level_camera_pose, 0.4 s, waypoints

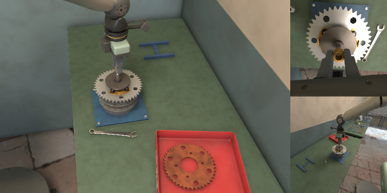R -63 594 692, 0 100 0, 36 0 -93, 19. Camera 777, 3 73 69, 100 -4 0
R484649423500600500536500407019

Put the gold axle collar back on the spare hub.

R484656423500600500536500407000
